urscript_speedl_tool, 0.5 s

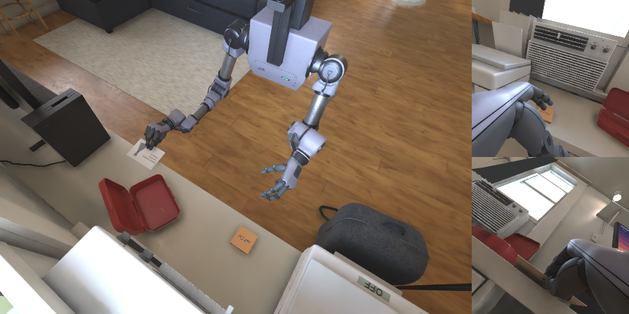R -362 883 625, -42 39 -82, -15 -92 -36, 0, tips 15 41 123, 21 51 125, 5 51 124, -12 41 58, -27 38 53. L 126 744 380, -79 62 -4, 1 7 100, 82, tips 14 2 125, 25 -95 126, 5 -95 126, -11 -40 66, -27 -37 60. Base. Camera 898, 3 84 55, 100 -3 0

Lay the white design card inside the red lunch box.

speedl(in_tool([-0.029, 0.166, -0.049, 0.20, -0.34, 0.19]), a=5) # right
rq_move(255) # right
set_thumb([0.000, 0.000, 0.000]) # right
set_index([0.000, 0.000, 0.000]) # right
set_middle([0.000, 0.000, 0.000]) # right
set_ring([0.000, 0.002, -0.003]) # right
set_little([-0.001, 0.003, -0.003]) # right
speedl(in_tool([0.000, 0.000, 0.000, 0.00, 0.00, 0.00]), a=5) # left
rq_move(38) # left
set_thumb([0.000, 0.000, 0.000]) # left
set_index([0.000, 0.000, 0.000]) # left
set_middle([0.000, 0.000, 0.000]) # left
set_ring([0.000, 0.000, 0.000]) # left
set_little([0.000, 0.000, 0.000]) # left
set_base([0.000, 0.000, 0.000])
